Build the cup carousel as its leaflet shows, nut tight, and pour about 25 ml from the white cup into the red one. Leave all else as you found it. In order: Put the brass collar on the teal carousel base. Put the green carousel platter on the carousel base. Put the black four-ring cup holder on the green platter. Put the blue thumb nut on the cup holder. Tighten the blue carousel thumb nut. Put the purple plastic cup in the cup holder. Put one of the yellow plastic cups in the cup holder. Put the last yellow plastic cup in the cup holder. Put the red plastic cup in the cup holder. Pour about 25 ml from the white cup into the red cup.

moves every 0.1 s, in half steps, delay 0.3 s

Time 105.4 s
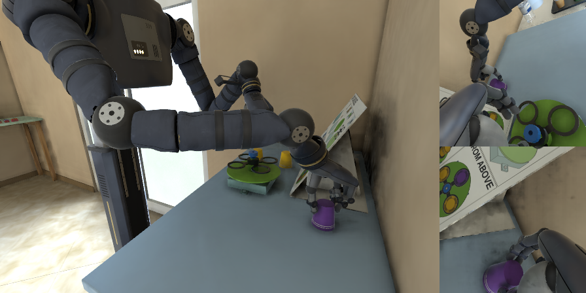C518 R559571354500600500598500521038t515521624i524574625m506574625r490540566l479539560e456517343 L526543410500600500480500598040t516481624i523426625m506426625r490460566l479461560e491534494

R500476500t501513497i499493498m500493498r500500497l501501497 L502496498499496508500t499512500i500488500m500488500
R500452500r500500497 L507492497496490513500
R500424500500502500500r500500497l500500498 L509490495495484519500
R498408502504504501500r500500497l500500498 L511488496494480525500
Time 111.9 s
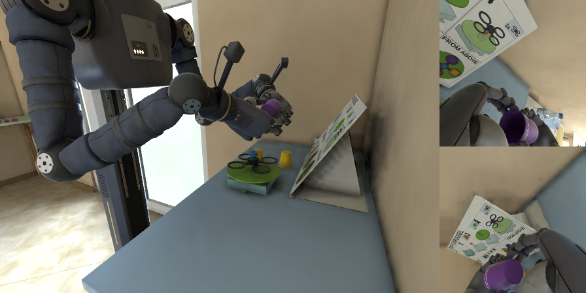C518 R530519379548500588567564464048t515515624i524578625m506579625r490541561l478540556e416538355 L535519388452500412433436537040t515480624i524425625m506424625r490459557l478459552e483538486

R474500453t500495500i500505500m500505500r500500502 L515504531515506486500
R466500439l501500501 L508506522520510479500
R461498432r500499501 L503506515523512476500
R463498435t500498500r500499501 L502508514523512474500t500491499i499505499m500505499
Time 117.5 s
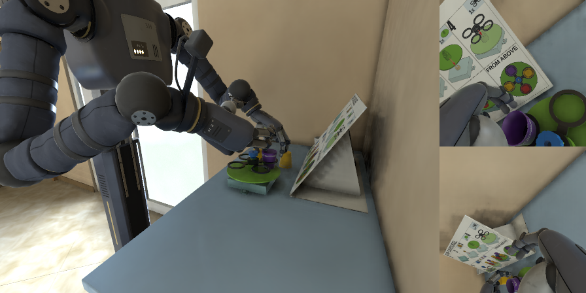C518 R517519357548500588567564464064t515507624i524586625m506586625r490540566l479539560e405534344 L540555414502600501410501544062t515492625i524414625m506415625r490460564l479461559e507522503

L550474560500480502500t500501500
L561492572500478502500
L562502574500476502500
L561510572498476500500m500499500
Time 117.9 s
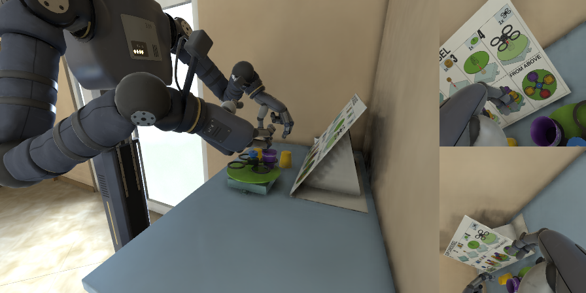C518 R517519357548500588567564464064t515507624i524586625m506586625r490540566l479539560e405534344 L546543422501600501407501535055t515487625i524418625m506418625r490460566l479461560e511517507

L557520567498478500500
L542546548500484500500e487488530
L525570529500490500500
L510570514
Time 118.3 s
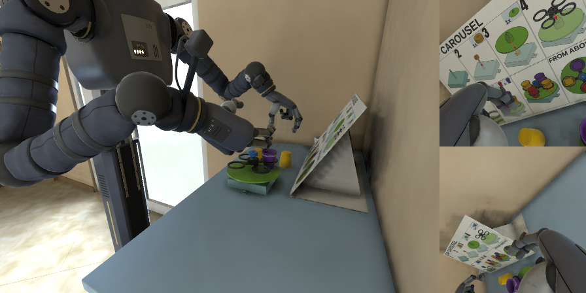C518 R517519357548500588567564464064t515507624i524586625m506586625r490540566l479539560e405534344 L560545437500600500402500519056t515489625i524418625m506418625r490460566l479461560e509513518

L502552502
L498528498
hold
hold
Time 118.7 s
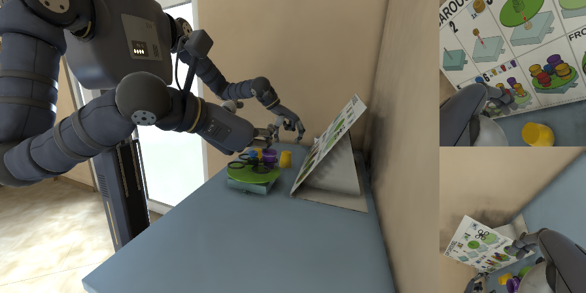C518 R517519357548500588567564464064t515507624i524586625m506586625r490540566l479539560e404534344 L563560441500600500401500514056t515489625i524418625m506417625r490460566l479461560e505514519

hold
L500518502
L500536502
L500538500
L500532500
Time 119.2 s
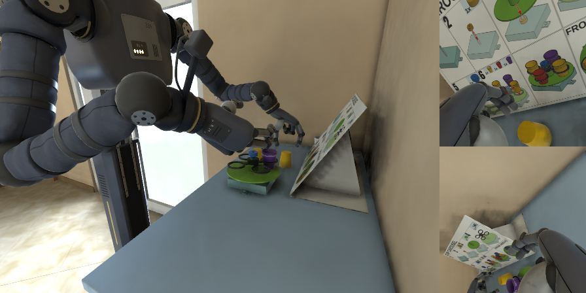C518 R517519357548500588567564464064t515507624i524586625m506586625r490540566l479539560e405534344 L563560441500600500401500514056t515489625i524418625m506417625r490460566l479461560e504515519

L500530500
L500528500
L500516500
hold
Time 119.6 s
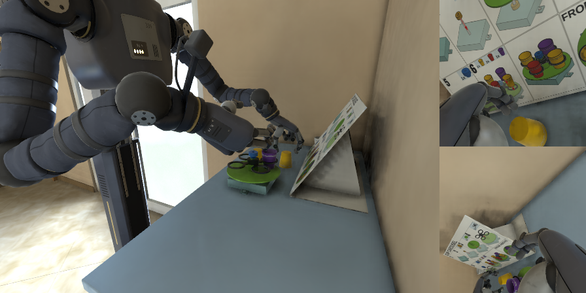C518 R517519357548500588567564464064t515507624i524586625m506586625r490540566l479539560e405534344 L563569441500600500401500514056t515489625i524418625m506417625r490460566l479461560e502517518

L500500500
Lt500496500i500504500m500504500
Lt500488500i500512500m500512500
Li500512500m500512500
Lt500498500i500501500m500501500
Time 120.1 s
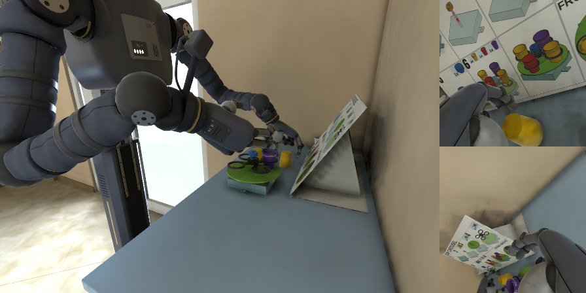C518 R517519357548500588567564464064t515507624i524586625m506586625r490540566l479539560e405534344 L563571441500600500401500514055t515488625i524419625m506418625r490460566l479461560e502518518

Lt500494498i499503499m500503499r500500499l500500499
Lt501489498i499505499m500505499r500500497l501500497
R500500502 L500496500t501485497i499509499m500508498
R497500518 L500476500r500500497
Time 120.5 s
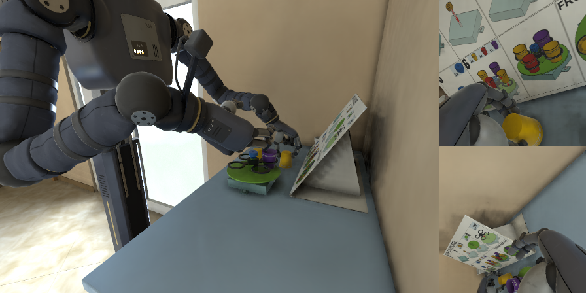C518 R517519357548500588567564464064t515507624i524586625m506586625r490540566l479539560e405534344 L563571441500600500401500514038t515479624i524427625m506426625r490460566l478461559e502518518

R493500537 L500452500t501487497i499508498m500507498r500500497l501500498
R490500557 L498424500l501500498e523476510
R489500571 L496404497498500502500r500500497l500500498
R488500579 L490406490488498510500t501486497r500500497l500500498
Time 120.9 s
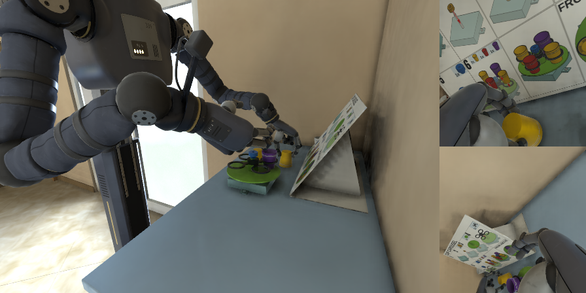C518 R516520361548500588567564464064t515507624i524586625m506586625r490540566l479539560e404535346 L563566441500600500401500514033t515477624i523429625m506429625r490460562l479461556e503516518

R488500577 L479422482481496517500
R491500561 L474442477476494520500r500499497l500499498
R492500543 L472462473473494524500
R496500524 L473474471472494523500
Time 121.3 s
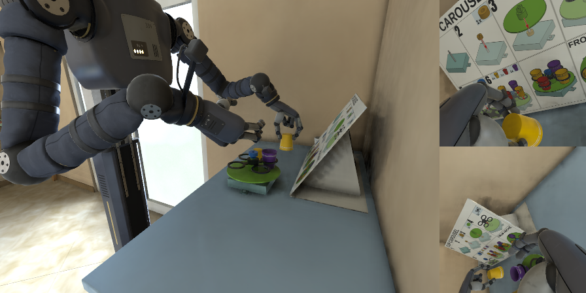C518 R514520375548500588567564463064t515507624i524586625m506586625r490540566l479539560e401537354 L561549440496600494401496513032t515477624i523429625m506429625r490460559l479461554e507512520

L472480473472494523500m500506499r499499499l500499499
L470482472472494523500
L470480472472494523500
L470480472472494523500t501487497i500507499r500498499l500499499
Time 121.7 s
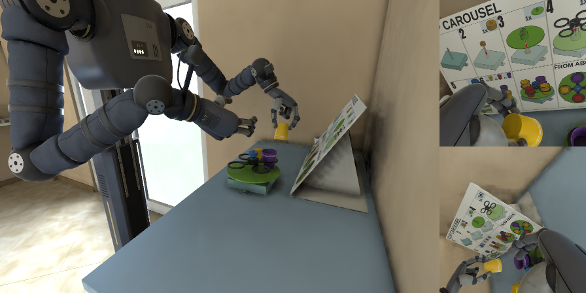C518 R513520383548500588567564463064t515507624i524586625m506586625r490540566l479539560e400538358 L554540432478593470403480511032t515477624i523429625m506429625r490459557l479459552e506513520

L472480473472494521500
L470482472472494521500t501488498m500505498
L470482472472494523500i499506499
L468484472472494523500t501489498
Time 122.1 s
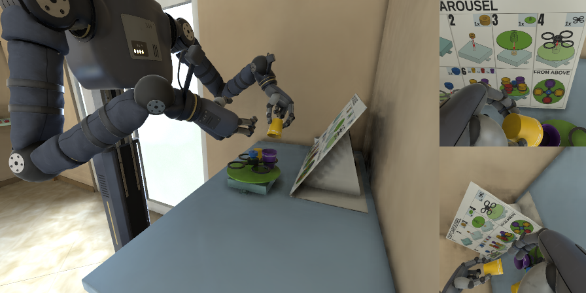C518 R513520383548500588567564464064t515507624i524586625m506586625r490540566l479539560e400538358 L547536426466581453406468512032t515477624i524429625m506429625r490457556l478458551e503516519

L470482472472494521500t501490498i499505499m500504499
L470482472472494521500t501491498
L468484472472494523500
L468484472472494523500i499505499m500504499
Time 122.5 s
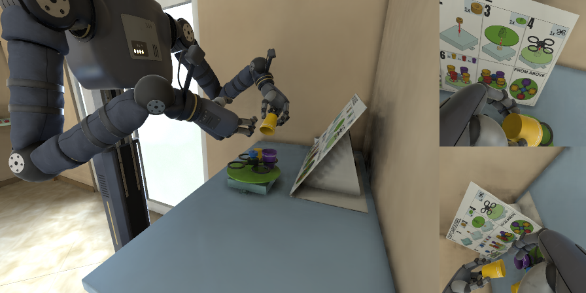C518 R513520383548500588567564464064t515507624i524586625m506586625r490540566l479539560e400538358 L540531419457562435412455516033t515477624i524429625m506429625r490457556l478458551e497521517

L469484470472494523500
L469484470472494521500
L469484470472494521500
L467482470472494521500
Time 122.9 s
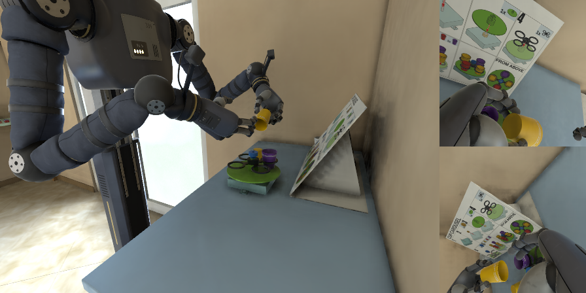C518 R513520383548500588567564464064t515507624i524586625m506586625r490540566l479539560e400538358 L533526411451535420421444524033t515477624i524429625m506429625r490457556l478458551e489526514

L468484472474494522500
L474488477478496519500
L481490482483496513500
L492494490491498506500
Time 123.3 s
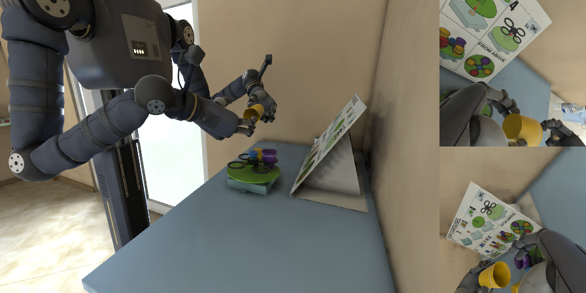C518 R513520383548500588567564464064t515507624i524586625m506586625r490540566l479539560e400538358 L526521404451510413429437533033t515477624i524429625m506429625r490457556l478458551e480532510

hold
L500500500
hold
R499500504
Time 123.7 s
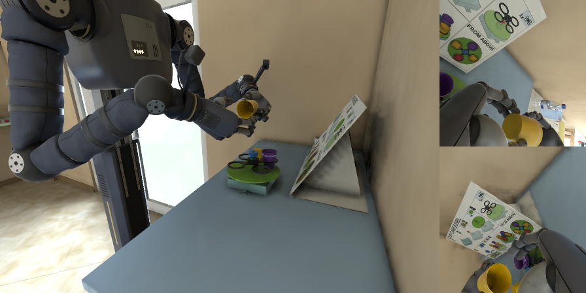C518 R513520383548500588567564464064t515507624i524586625m506586625r490540566l479539560e400538358 L523519402452500412433436537033t515477624i524429625m506429625r490457556l478458551e477533508

R509500520500502500500
R518500536
R523500543e521506518 Lt502490498
R521500540e518502499
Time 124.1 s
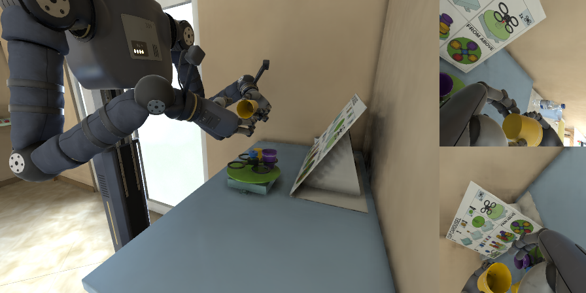C518 R514520386548500588567564463064t515507624i524586625m506586625r490540566l479539560e401539359 L523519402452500412433436537033t515477624i524429625m506429625r490457556l478458551e476533508

R512500522e511500494
R503500505e503500496
R500500500
Rt500505500i500496500m500496500
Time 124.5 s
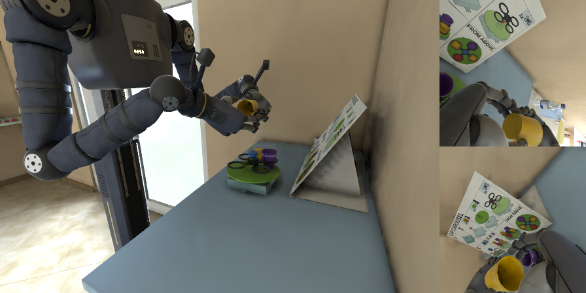C518 R518520393548500588567564463064t515507624i524586625m506586625r490540566l479539560e405539361 L523519402452500412433436537033t516477624i524429625m506429625r490457556l478458551e476533508

Rt500513500i500488500m500488500
Rm500488500
Rt500503500i499499500m500499500
Rt501506499i499498499m500499499r500500498l500501498 L500500500
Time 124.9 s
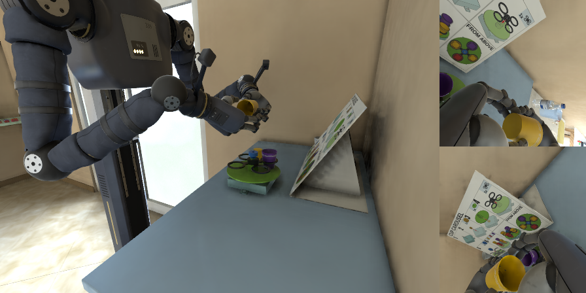C518 R518520393548500588567564463049t515515624i524578625m506579625r490540566l479539560e405539361 L523519402452500412433436537033t516477624i524429625m506429625r490457556l478458551e477533508

Rt501511498i499496499m500497499r500500497l501500497
Rt501514498i500493499m500493499r500500497l501500497 Lt500492499i500504499m500503499
Rt501513498i500493499m500494499r500500497l501501497 Lt500497500i500502500m500501500
Rt501513498i499492499r500500497l501501497 Lt500501500i500499500m500499500
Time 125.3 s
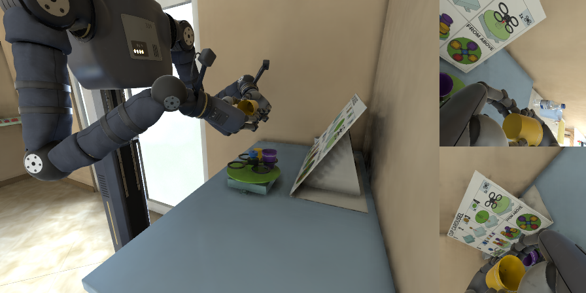C518 R518520393548500588567564463042t515519624i523576625m506576624r490540565l479539558e405539361 L523519402452500412433436537033t516477624i524429625m506429625r490457556l478458551e477533508

Rt501513498m500494499r500500497 Lt500502500i500498500m500498500
Ri499492499r500500497l500500498 Lt500503500i500497500m500497500
Rr500501497l500500498 Lt500504500i500496500m500496500
Lt500507500i500494500m500494500r500502504l500502503
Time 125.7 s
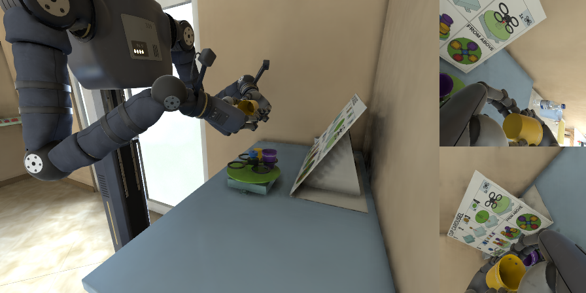C518 R518520393548500588567564463040t515520624i524575625m506575625r490540561l479540555e405539361 L523519402452500412433436537036t516478624i524427626m506427625r490457556l478458551e477533508

Ri499493499m500495499r500501498l500501498 Lr500501503l500501503
Rt501512498m500496499r500501498 Lr500502507l501502506
Lr500500504l501500504
R498500498t501511498r500501499l500501499 L502500502t500503500i500497500m500497500r500501503l500500503
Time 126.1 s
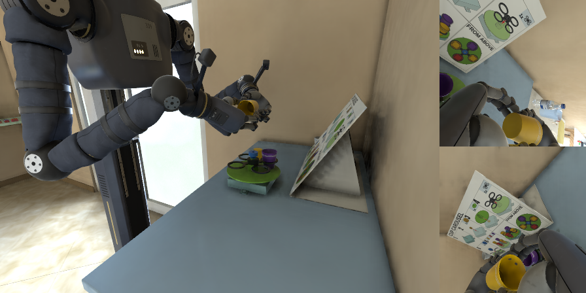C518 R518520393548500588567564463040t515520624i524575625m506575625r490541558l479540552e405539361 L523519402452500412433436537049t515485625i524421626m506421625r490458559l478459553e477533508

R492500486496498499500r499501499 L511500520r500500502l500500502
R486502477492496499500 L522500538500502498500r500500502
R492504490482490497500 L524506549504508489500r500500502
R500506510474484495500 L524510551508514479500r500500502l501500501
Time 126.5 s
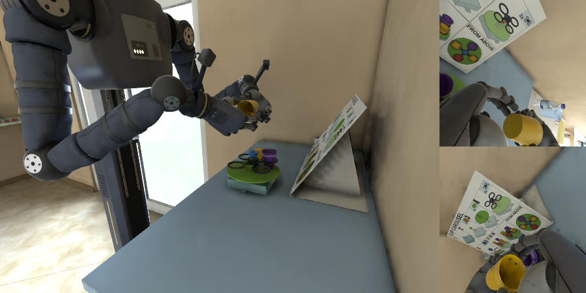C518 R517520391548502588568563462040t515520624i524575625m506575625r490542556l478542551e404539360 L525519405452500412433436537054t515488625i524419626m506418625r490459563l478460558e477533509

R507508519470482497500 L521512544510518475500
R508508522468480496500 L514510533511520473500r500501501l500501501
R506506521468480496500 L508512526511520471500l500501501
R504506521468482496500 L506512523511518471500
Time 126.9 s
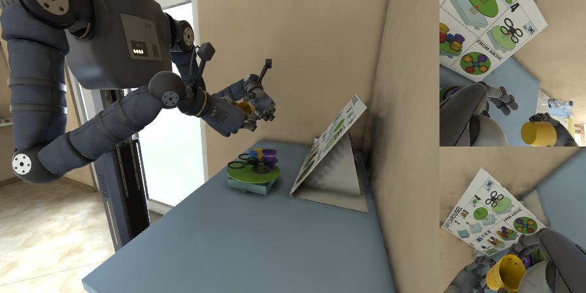C518 R516522392539515591573555459040t515520624i524575625m506575625r490542556l478542551e407537353 L529522414445511417428443540055t515488624i524418626m506418625r490459565l479460559e481528517

R504506523470482495500 L506510523511518471500
R506504525470480495500 L506510523511520471500
R508506526468480496500 L508512524511520471500
R508506524468482496500 L506512523511520473500
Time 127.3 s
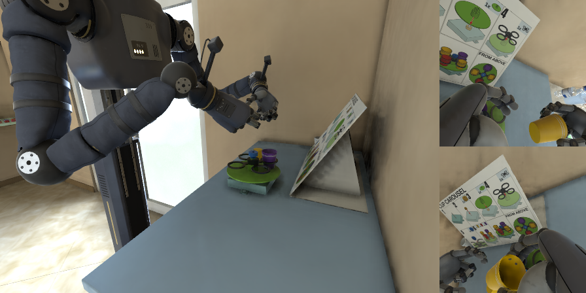C518 R517524398525538589582541459040t515520624i524575625m506575625r490542556l478542551e415536348 L530525421438533429423457548055t515488624i524418626m506418625r490460566l479461560e486524521

R506506523470482497500 L506512523511518473500
R504506525470482497500 L504510523511518471500
R506506525470480495500 L504510525511520471500
R506506525470480495500 L504512525511520471500
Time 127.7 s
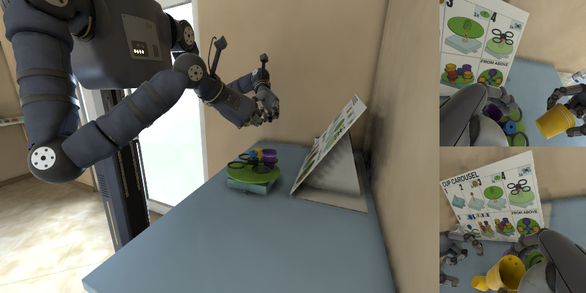C518 R518527403514558580588529463040t515520624i524575625m506575625r490542556l478542551e424533345 L532529427437552442423469556055t515488624i524418626m506418625r490460566l479461560e489520525

R506506525468482496500 L506512523511518471500
R506506525468482496500 L504512523511518473500
R505506527470482495500 L504512523511520473500
R505508527470480495500 L504512523511520471500
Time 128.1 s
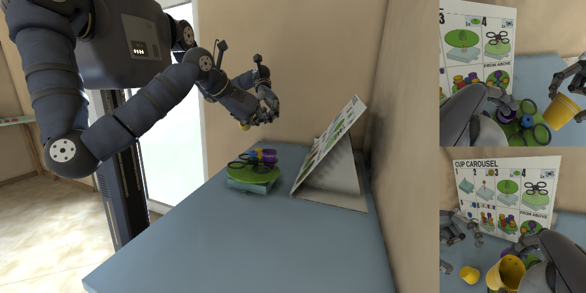C518 R519529407507573568593520470040t515520624i524575625m506575625r490542556l478542551e433530344 L533532432442568454426479564055t515488624i524418626m506418625r490460566l479461560e491516528

R505508527468480496500 L504512523511520471500
R503508527468482496500 L502512523511518471500
R503508527470482495500 L502514525511518471500
R503508527470482495500 L502514525511520473500
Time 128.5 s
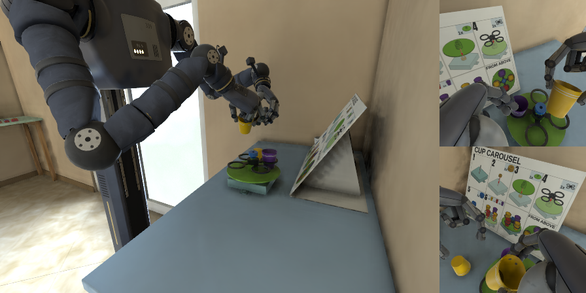C518 R520531413501587549598510481040t515520624i524575625m506575625r490542556l478542551e443526346 L534535438452582469433489573055t515488624i524418626m506418625r490460566l479461560e492512531

R503508527470480497500 L502512525511520473500
R505508527470480497500 L502512523511518471500
R505512527468482494500 L502516523511518471500
R503518527470482495500 L502516525511520473500
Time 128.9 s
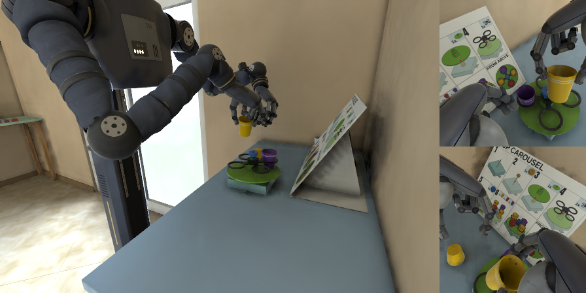C518 R521533418498597525600503495040t515520624i524575625m506575625r490542556l478542551e452522348 L536539445470594484444496583055t515488624i524418626m506418625r490460566l479461560e492508536

R502538525474484497500 L502522525511520473500
R500558520478486496500e510496512 L502532525511518471500e475496514
R500564512486492498500 L500554520508516475500
R500554502 L500572514507512483500
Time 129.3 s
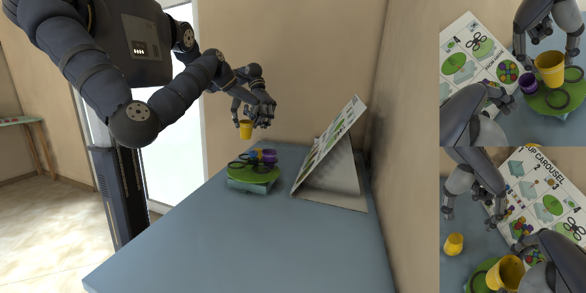C518 R522539423499600506600501506040t515520624i524575625m506575625r490542556l478542551e459519353 L537543450486599494454499589055t515488624i524418626m506418625r490460566l479461560e489504539

R500532500 L499570508504506490500
R500510498 L500556502
L500532500
hold
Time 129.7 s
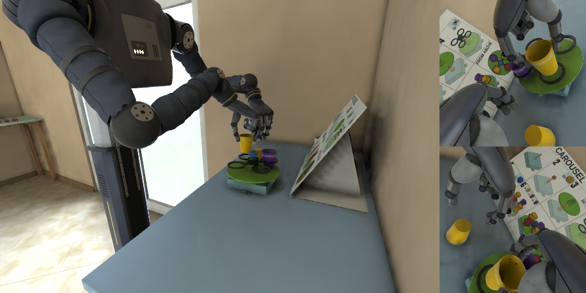C518 R522550424500600499600500510040t515520624i524575625m506575625r490542556l478542551e458520354 L537556453500600500463500593055t515488624i524418626m506418625r490460566l479461560e483507540

L500500500500500500500
L498498500
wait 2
R498514500 L502516500
R498528498 L502534498
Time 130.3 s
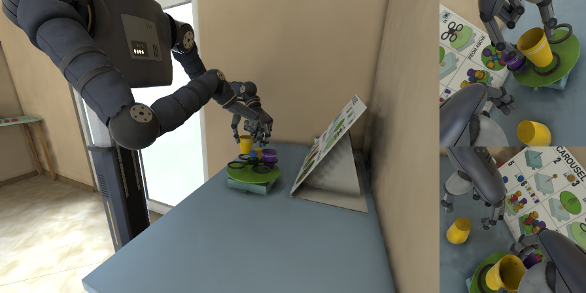C518 R522550424500600499600500510040t515520624i524575625m506575625r490542556l478542551e458520353 L537560453500600500463500593055t515488624i524418626m506418625r490460566l479461560e482508539

R500532498 L500536498
R500530498 L500532500
R498528500 L500530500
R498526500 L500526500
